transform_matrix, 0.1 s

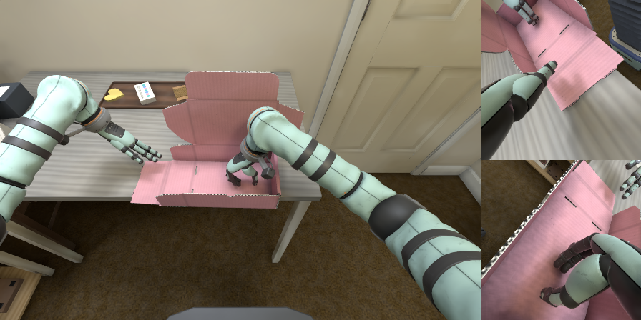R 476 -14 820, -6 -29 -95, 19 94 -30, 32, tips 13 16 104, 17 60 105, 3 62 105. L 537 316 852, -2 25 -97, -5 97 25, 23, tips 47 -87 63, 22 -118 85, 4 -127 88. Base. Head 0 43. Camera 153 2 1334, 61 0 -79, 0 -100 0
right matrix: -0.979 0.192 -0.064 0.476 0.203 0.935 -0.290 -0.014 0.004 -0.297 -0.955 0.820; gripper: 0.032; thumb: 0.013 0.016 0.104; index: 0.017 0.060 0.105; middle: 0.003 0.062 0.105
left matrix: -0.998 -0.053 -0.020 0.537 -0.057 0.966 0.254 0.316 0.006 0.254 -0.967 0.852; gripper: 0.023; thumb: 0.047 -0.087 0.063; index: 0.022 -0.118 0.085; middle: 0.004 -0.127 0.088
base: 0.000 0.000 0.000
head: -0.002 0.753

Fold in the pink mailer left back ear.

right matrix: -0.979 0.191 -0.068 0.477 0.202 0.931 -0.304 -0.017 0.005 -0.311 -0.950 0.813; gripper: 0.040; thumb: 0.013 0.015 0.104; index: 0.018 0.069 0.106; middle: 0.003 0.066 0.106
left matrix: -0.998 -0.058 -0.017 0.580 -0.061 0.965 0.257 0.310 0.001 0.257 -0.966 0.838; index: 0.022 -0.120 0.082; middle: 0.004 -0.129 0.085
